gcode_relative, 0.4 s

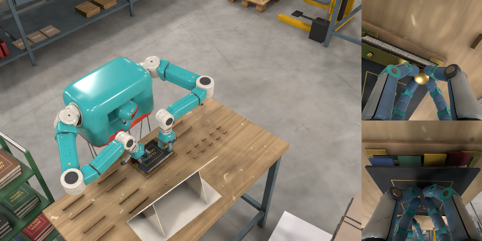R 310 -60 57, 2 41 -91, -72 64 27, 9, tips 0 -11 123, 12 0 123, 0 11 123, -12 0 123. L 350 69 58, -1 1 -100, 35 94 0, 17, tips 0 14 122, 14 0 122, 0 -16 122, -16 0 123. Base. Camera 1316 -731 1494, -52 48 -71, 71 70 -4

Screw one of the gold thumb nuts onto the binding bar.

T1 G91 G1 X0.0 Y0.0 Z0.0 A0.0 B0.0 C0.0 S14.0
T2 G91 G1 X0.6 Y0.4 Z0.1 A-0.3 B0.1 C-41.5 S1.9
